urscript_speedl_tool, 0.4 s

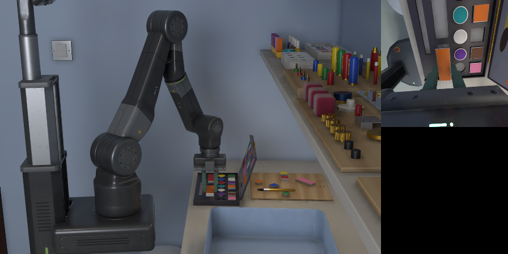R 58 683 1764, 0 100 0, 100 0 -6, 27. Base. Camera 731, 0 25 97, 100 2 0

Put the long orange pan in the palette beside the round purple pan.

speedl(in_tool([0.000, -0.001, 0.009, 0.00, 0.00, 0.00]), a=5)
rq_move(255)
set_base([0.000, 0.000, 0.000])
